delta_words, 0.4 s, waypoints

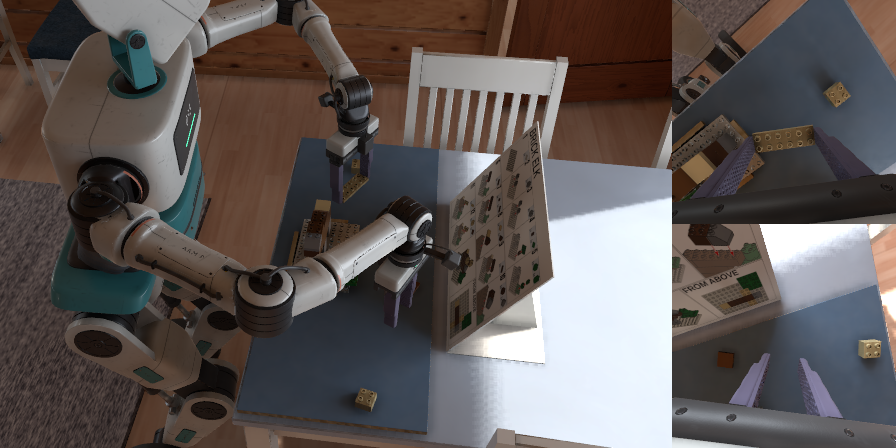R 129 1139 838, 0 100 0, -56 0 -83, 45. L 44 1153 1202, 0 100 0, 61 0 79, 95. Base. Camera 1224, 1 73 68, 100 -1 0

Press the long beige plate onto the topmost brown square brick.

L left 17 up 64 near 41 cw 13 close 10 B500500500
